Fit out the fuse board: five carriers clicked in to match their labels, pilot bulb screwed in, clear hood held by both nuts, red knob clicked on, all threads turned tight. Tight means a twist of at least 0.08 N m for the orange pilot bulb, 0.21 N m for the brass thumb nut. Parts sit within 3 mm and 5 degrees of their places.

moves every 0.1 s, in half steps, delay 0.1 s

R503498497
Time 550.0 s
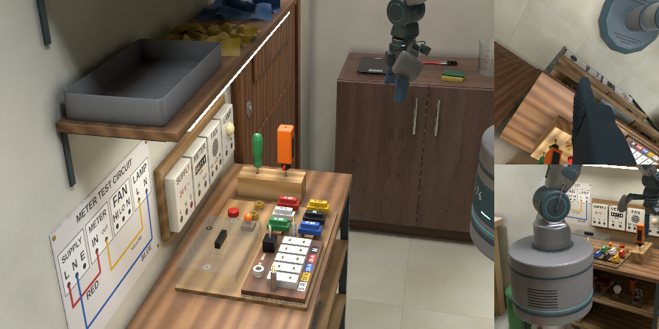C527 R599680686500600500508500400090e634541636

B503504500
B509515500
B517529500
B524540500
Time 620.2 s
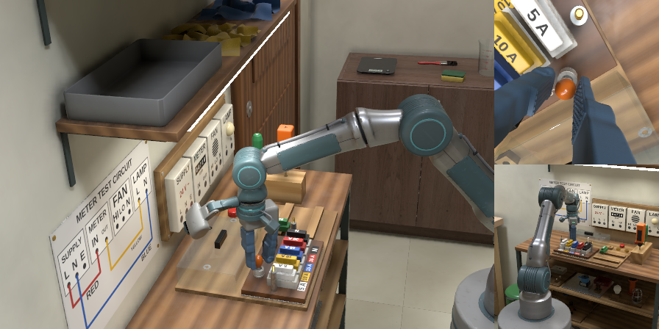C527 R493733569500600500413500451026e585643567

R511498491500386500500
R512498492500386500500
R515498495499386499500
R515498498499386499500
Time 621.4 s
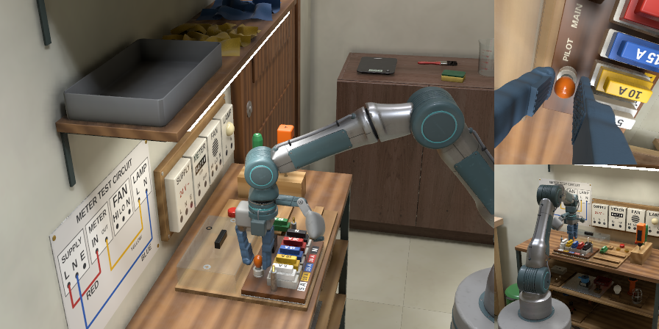C527 R499733569499600500596501472026e590639567

R500498503501476499500
hold
hold
hold
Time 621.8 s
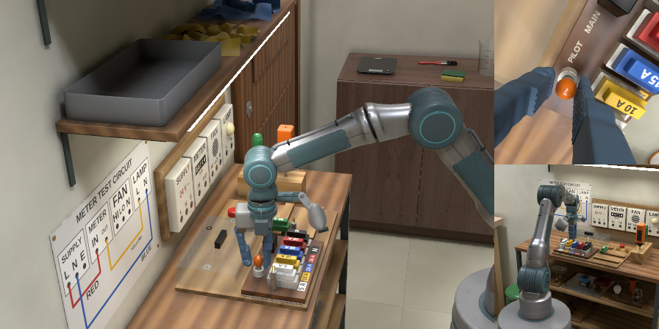C527 R499734570500600500600500496026e590640567

R503498500500502500490
hold
hold
hold
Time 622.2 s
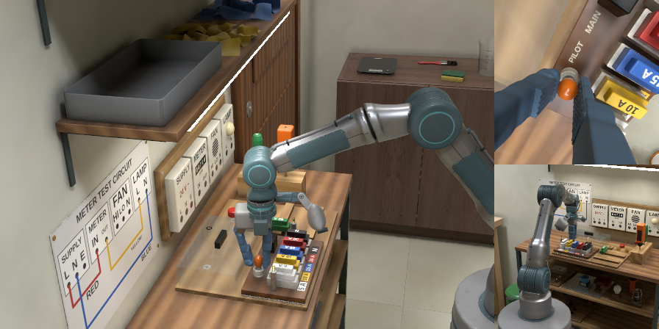C527 R499734570500600500600500495021e590640567

R504496498501508501500
R503496494501548501495
R501496490499594501500
R499496489499620501500
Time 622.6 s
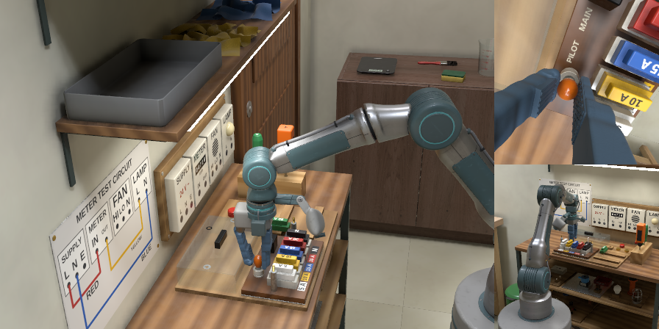C527 R499734569500600501596500473021e590640567

R497496489499624501500
R494496492499626501500
R493496493500626503500
R493496496500626503500
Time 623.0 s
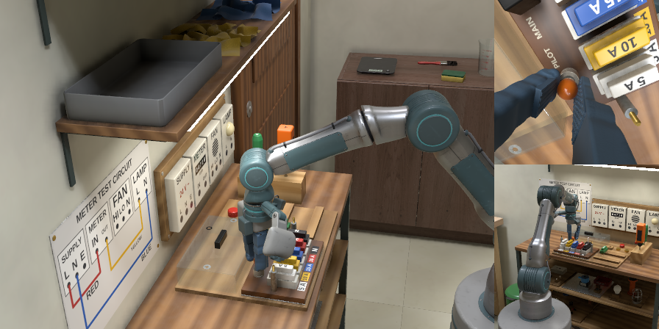C527 R497734568501600500550500414021e588641566

R491496498500624503500
R492496500500624503500
R493496502500624503500
R493496505500626503500
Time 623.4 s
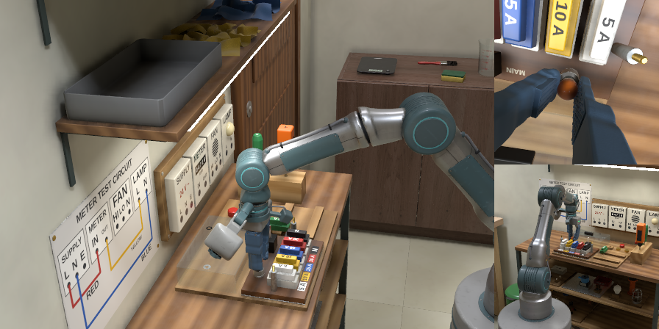C527 R495734568500600500455500411021e587642566

R495496506500626500500
R498496509500626500500
R499496510501624501500
R502496510501624501500
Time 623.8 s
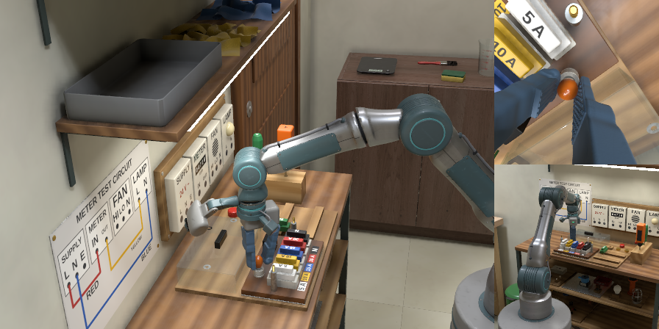C527 R494734570500600499402500479020e585643567

R505496510501624501500
R506496508500624500500
R509496508500624500500
R510496507500624500500
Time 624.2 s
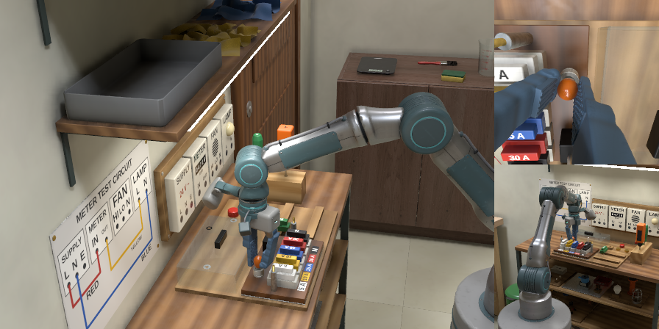C527 R494734572500600499422500563020e586643568

R512496505501616499500
R509496502501574499500
R504496501501530499500
hold
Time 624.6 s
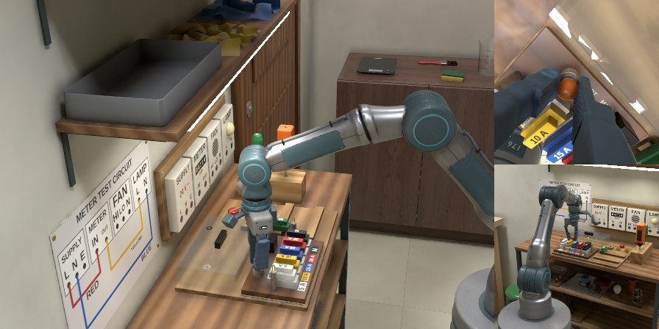C527 R496734573499600500477500597020e587642568

R503496500500500500500
hold
hold
R503496500500500500510
R503496500500500500506
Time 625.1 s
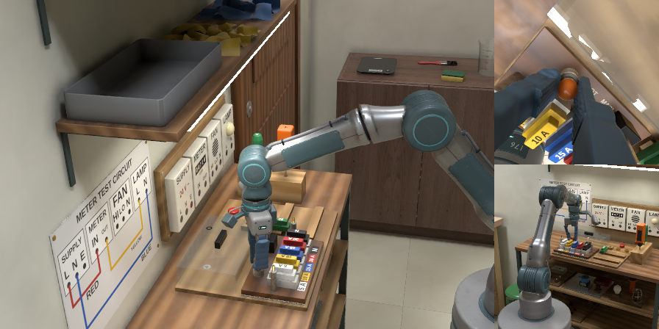C527 R496734573500600500478500597020e587642568

hold
R501498499
R501498499500496500500
R500498500500482500500
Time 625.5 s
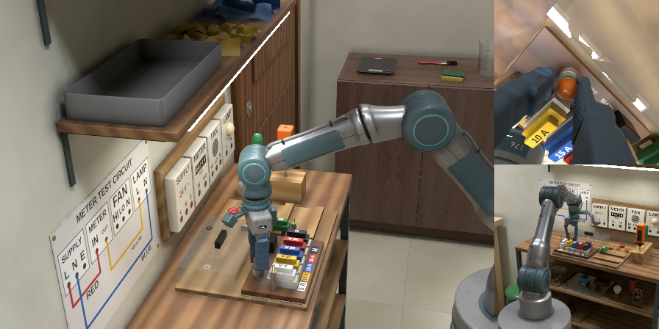C527 R496734573500600500478500598027e587642568

R497496500500462500500
R493496499500430500500
R491498495500402500500
R494498492500388500500
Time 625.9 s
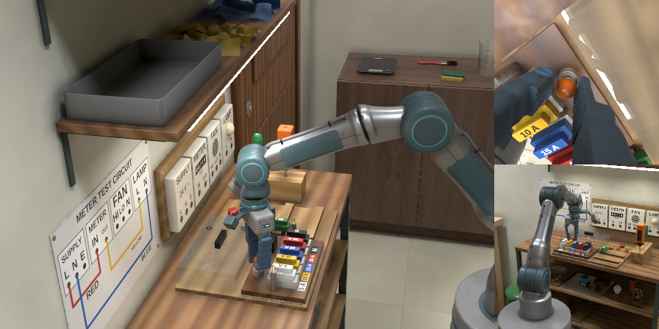C527 R495734573500600500452500588027e586643568

R494498489500384500500
R495496488501384501500
R499498486501384501500
R504496487499384501500
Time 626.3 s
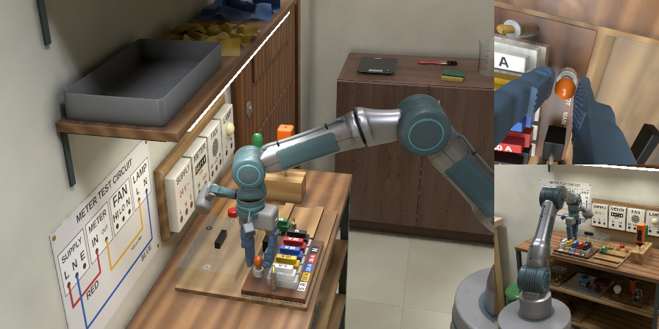C527 R493734571500600500403500525027e585644568

R505496488500386500500
R505498488500386500500
R509498487500386500500
R511496491499384499500
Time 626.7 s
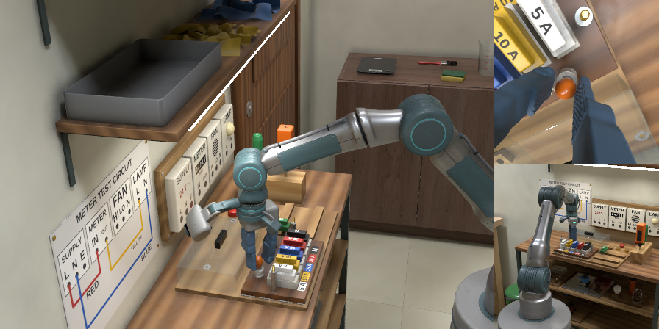C527 R493734568500600501416500446027e585643566

R514496494499384499500
R515498495500386500500
R515498495500386500500
R514496499500386500500
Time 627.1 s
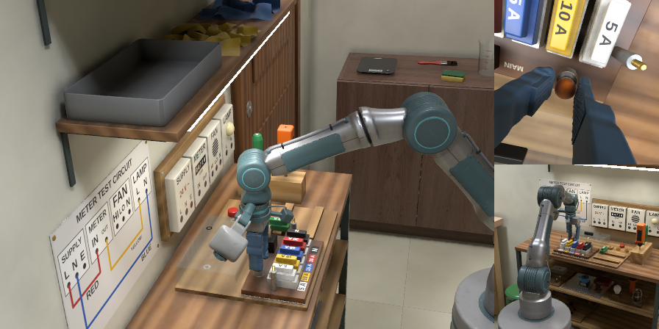C527 R496734567499600500483500401027e587642566

R513498504501384499500
R513498506501384499500
R513498506501386499500
R512498511500386500500
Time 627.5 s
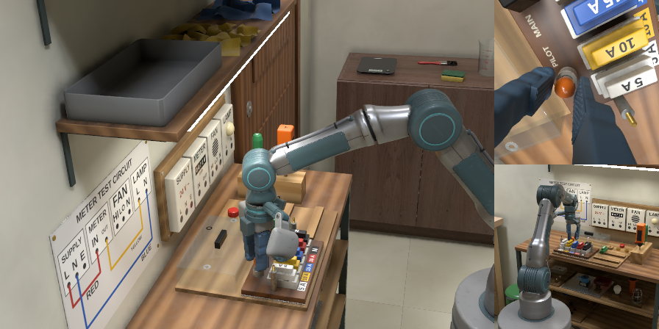C527 R498734567499600500553501415027e589640566

R508498512500386500500
R505498512501386499500
R502498513501384499500
R502496513501384499500
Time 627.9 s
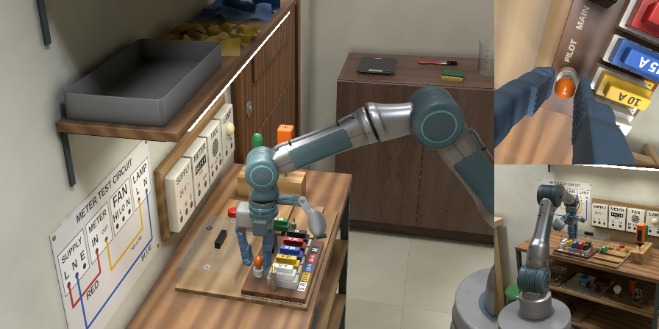C527 R499734569499600499598501480027e590639567

R499496513500390500500
R497498506501418501500
R497500503501450501500
R500498500503478500500
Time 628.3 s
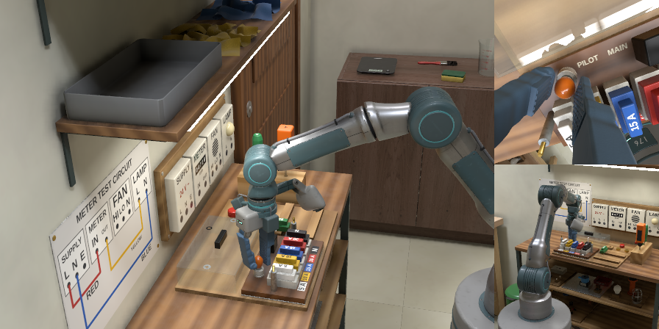C527 R499734572500600499583501556027e590640568

hold
R501498499500500500500
hold
hold
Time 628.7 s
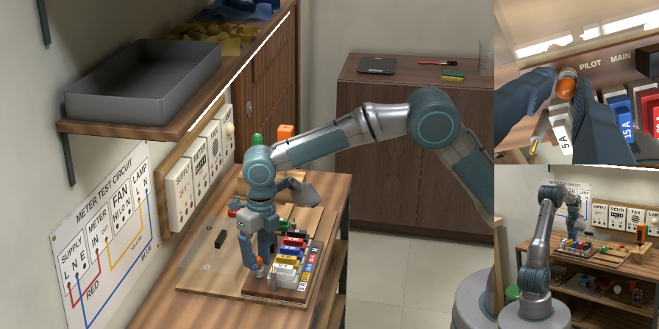C527 R499734572500600500573500568027e589640568

R503498500500500500490
hold
hold
R503496500
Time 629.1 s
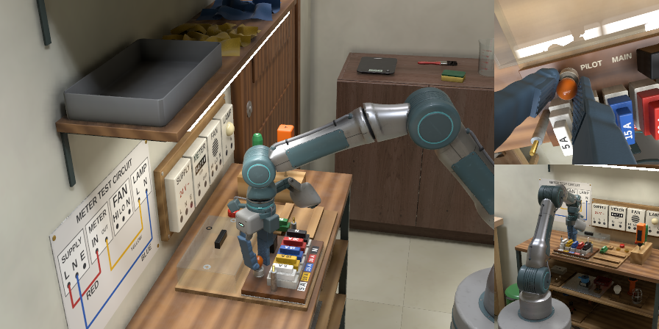C527 R498734572500600500573500568021e589640568

R503496500500508500500
R506496497499550501494
R507496493499594501500
R505496488499620501500
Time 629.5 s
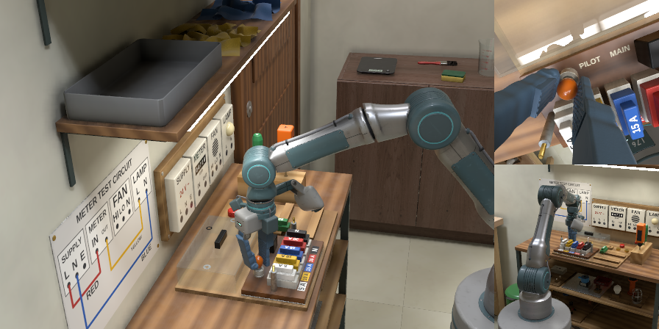C527 R498734572500600500581500558021e589640568

R504496487499624501500
R501496487499624501500
R499496489499622501500
R497496489497624503500
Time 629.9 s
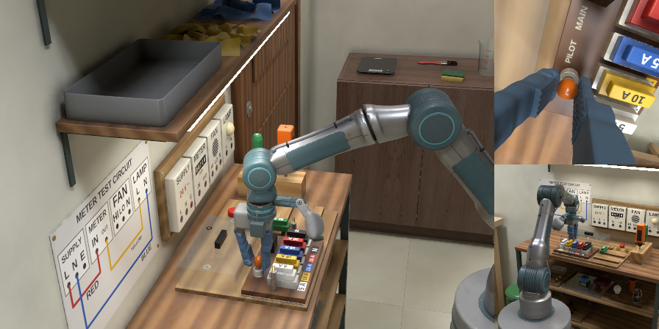C527 R499734569500600501594500465021e589640567

R495496490497624503500
R493496493499624501500
R493496496499624501500
R491496498500624503500
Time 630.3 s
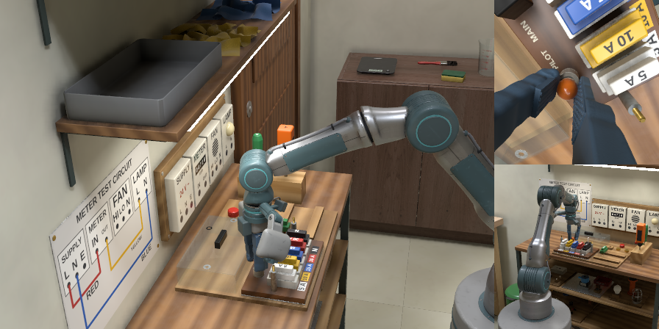C527 R497734568501600500542500409021e588641566

R493496499500624503500
R493496502500624503500
R493496505501624501500
R495496506501624501500
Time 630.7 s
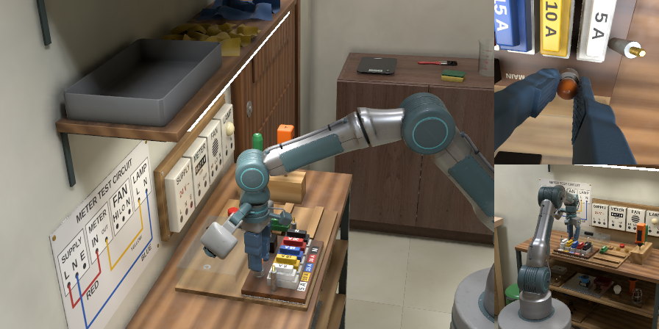C527 R495734568500600500456500410021e586642566

R496496507501624501500
R498496509501622501500
R500496508500624500500
R503496508500624500500
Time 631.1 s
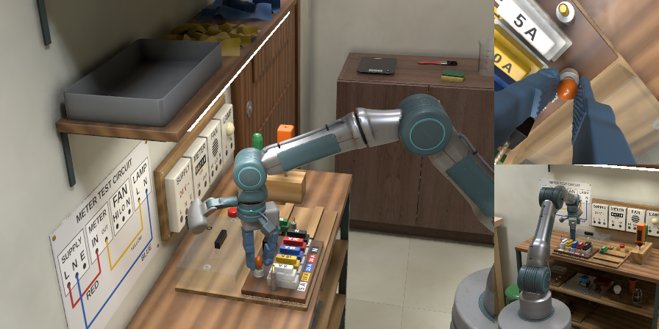C527 R493735570500600500401500487021e585643567

R503496511501616501500
R506496508501576501500
R504496504500532500500
hold
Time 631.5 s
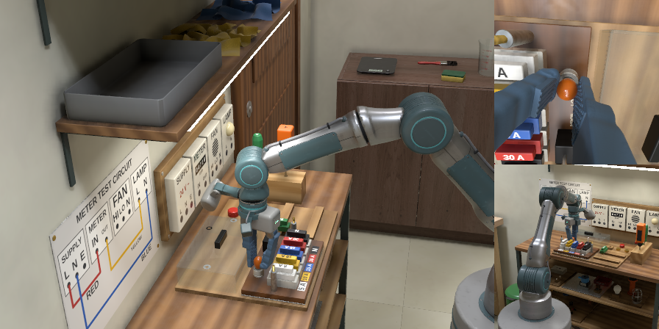C527 R494734572499600500414499550021e586643568

hold
R503496500500500500510
R503496500501500499505
hold
hold
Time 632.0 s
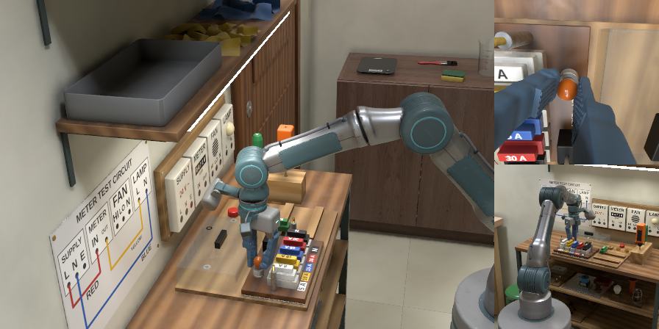C527 R494734572499600500414499551021e586643568

R504498498
R501476499
R497454500500496503500
R490440505503476508500
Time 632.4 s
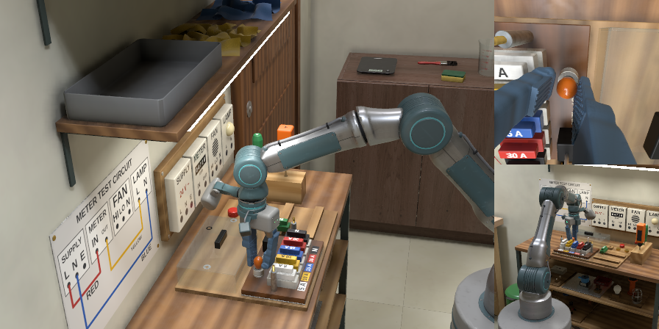C527 R494733572500600500414500551026e586643568

R479446511508452515500
R467464516514426523500
R460482521521408527500
R459494522528400528500
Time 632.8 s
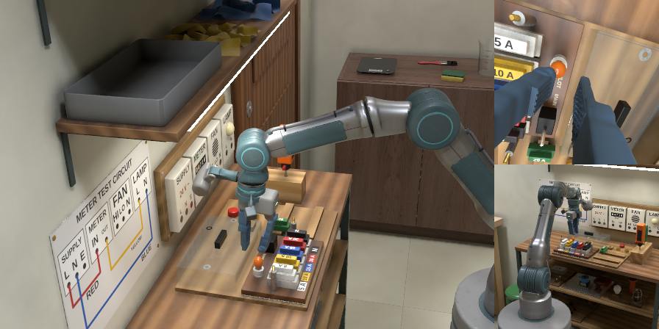C527 R489723574489599504403489522026e590640568

R456496522534400528500
R456496522540402525500
R456494522547406523500
R460494521549414520500
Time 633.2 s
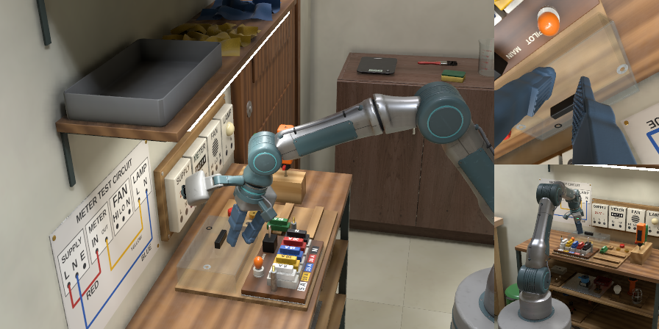C527 R480722578466593510417475450026e594637568

R466496517548424519500
R472496516540440515500
R481496512533456511500
R488494508522474506500
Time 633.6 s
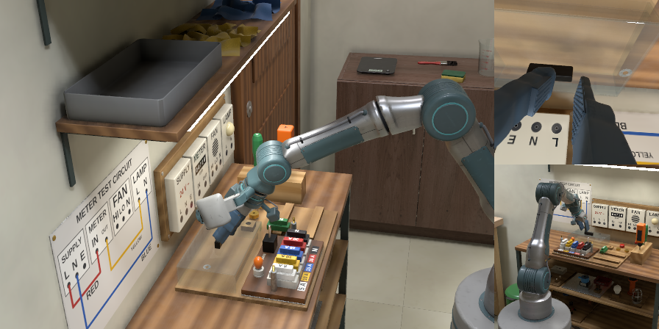C527 R472722582447584515460491409026e596636568

R494496503510488504500
R499496501504496501500
hold
hold
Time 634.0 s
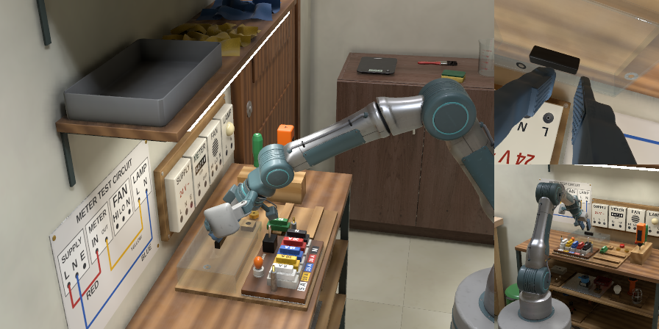C527 R470722583443580517472500404026e596635568

R501498499
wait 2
R503496500499500501540
R503496500499500501540
R503498500500500500540
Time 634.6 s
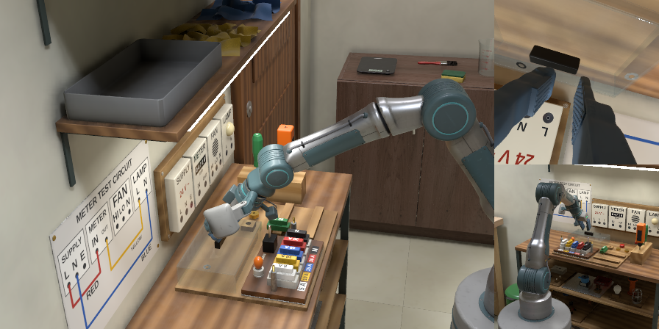C527 R470722583443580517472500404026e596635568

R503498500500500500532
R501498499
hold
hold
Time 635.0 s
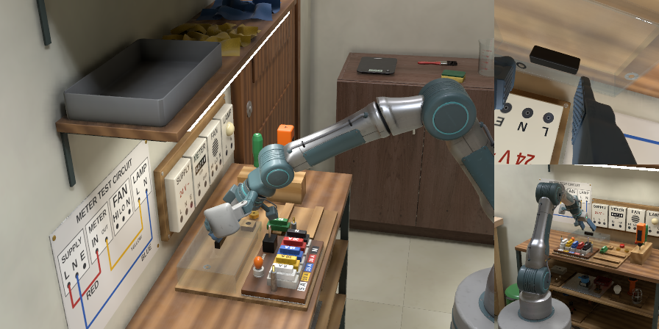C527 R470722583443580517472500404070e596635568

hold
R499504501
R490516505
R485526505500498500500
R486526506
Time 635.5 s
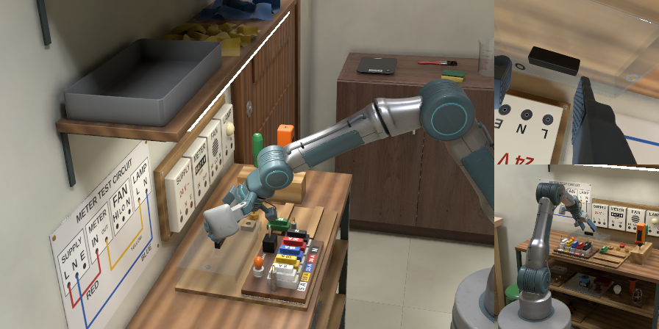C527 R469723584443580517472500404070e595636568

R493520505
R499510504
R503504503
hold
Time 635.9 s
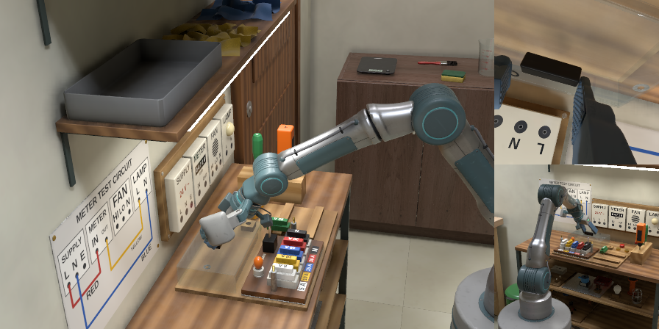C527 R467728585443580516473500404070e592638569

hold
hold
R503498500500500500460
R501498499500500500460
R501498499500500500460
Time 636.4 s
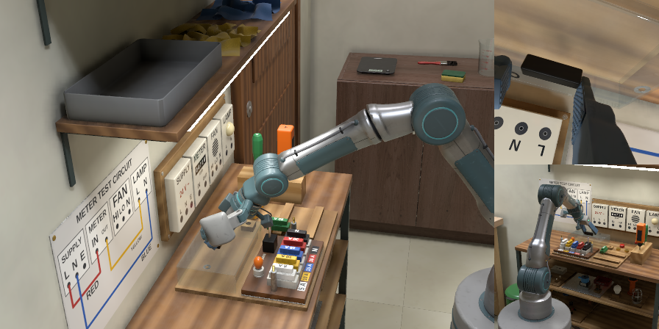C527 R467728585443580516473500404069e592638569

R501498499500500500460
R501498499500500500490
R501498499500500500490
R504486498500500500490
R507466498
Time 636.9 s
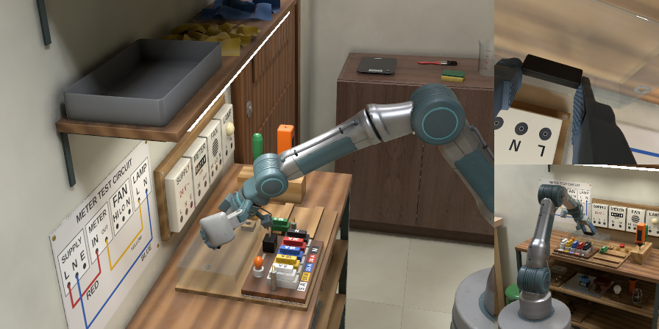C527 R467728585443580516473500404059e592639569

R515434495
R525406493
R533396490
R536404490
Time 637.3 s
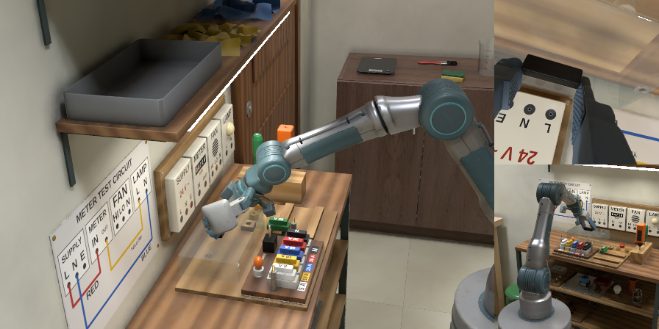C527 R469720585443580516473500404059e597635568

R547428486
R566456481
R587476476
R599486471
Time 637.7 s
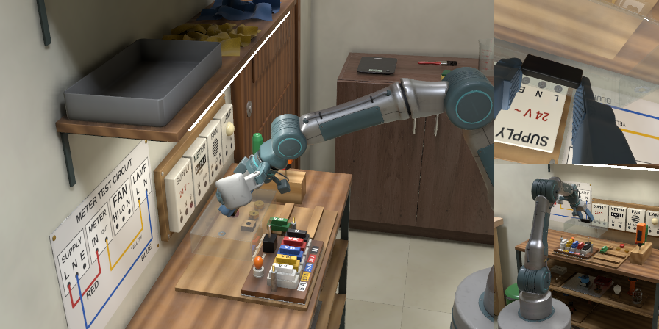C527 R477704582442580516473500404059e609629567

R602490471
R598496472501500499500
R580510477
R550532486
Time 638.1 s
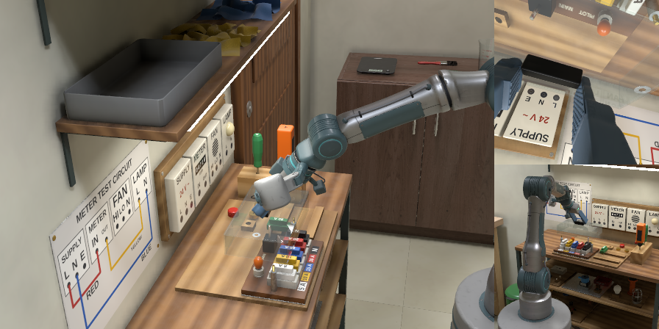C527 R499702576442580516473500404059e628622565

R522554493
R507566498
R504558498
R504540498
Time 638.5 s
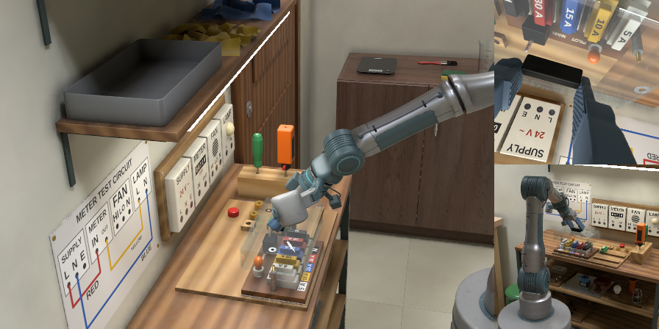C527 R505712574442580516473500404059e630622564

R504522498
R503508500
R501502501
hold
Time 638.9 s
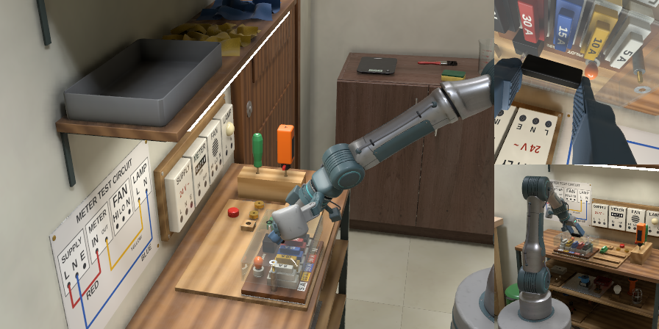C527 R506718574442580516473500404059e628622564

hold
hold
R504498501
R504502501
R504504501
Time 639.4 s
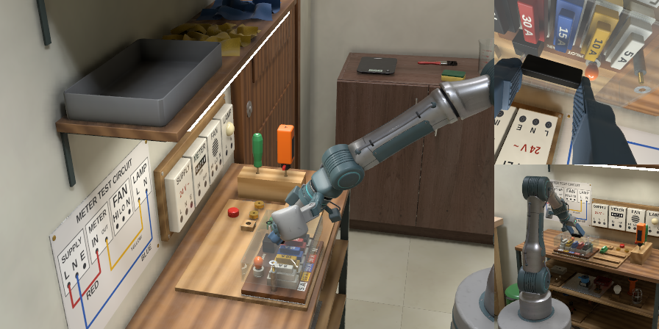C527 R506719574442580516473500404059e627623564

R503504500
R501504499
R501506499
hold
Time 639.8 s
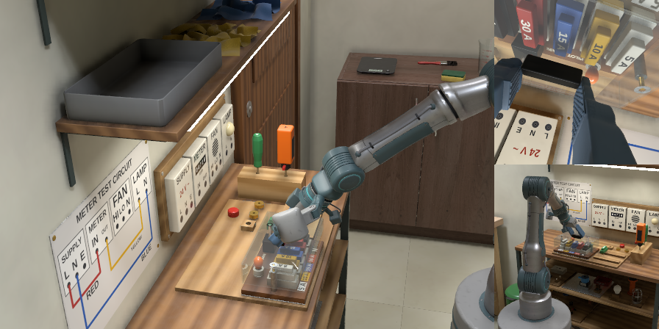C527 R506720574443580516473500404059e627623564

hold
hold
R501502501
R501508501
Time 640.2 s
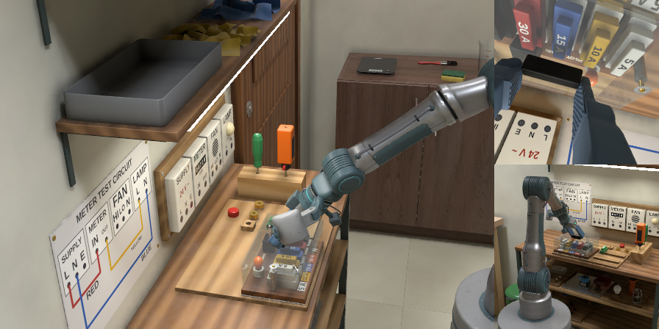C527 R506721574442580516473500404059e626623564

R503510500
R503506500
R503502500
R503500500
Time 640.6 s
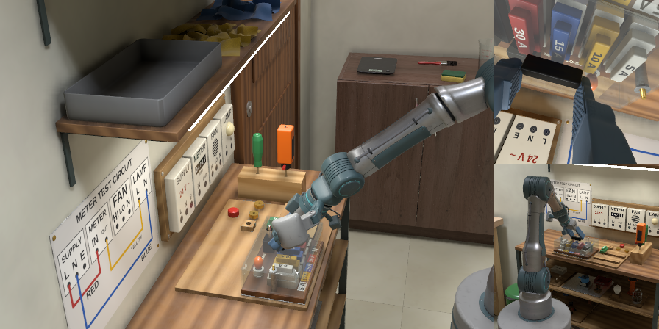C527 R506724574442580516473500404059e625623564

hold
hold
R503500500500500500511
hold
hold
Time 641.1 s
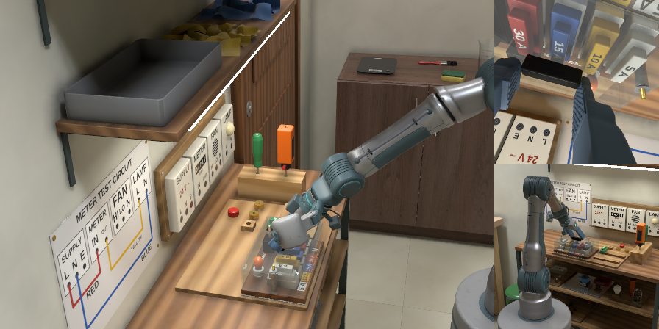C527 R506724574442580516473500404069e625623564

hold
R501484499
R501464499
R500450506501498499500
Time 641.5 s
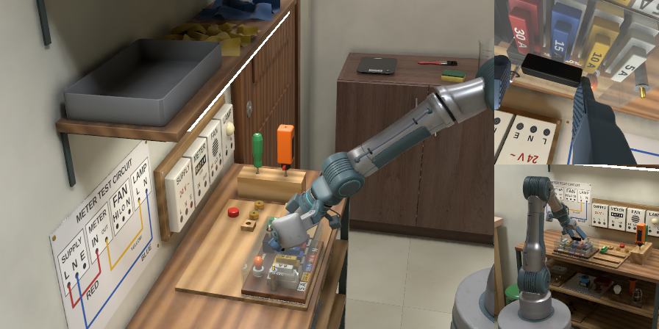C527 R506722574442580516473500404071e625623564

R500454518503494494500
R495472541505488486500
R490494571507480474500
R487514596508472467500
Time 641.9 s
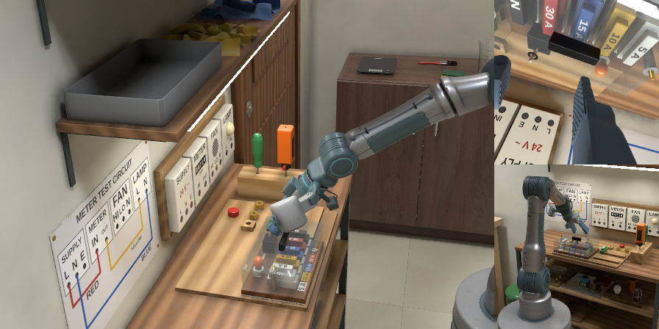C527 R505715578445582515477503403071e627623565

R484522607508468467500
R486520608508466467500
R486518608505466467500
R487524607505466467500
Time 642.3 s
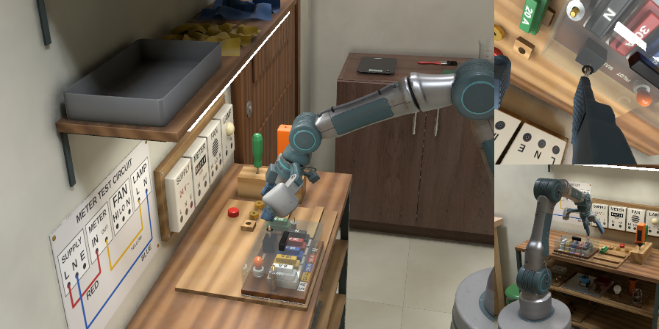C527 R501719601465593509503511401071e613627573

R489530605504466469500
R488540600503466470500
R488552594500468473500
R490558583497472476500
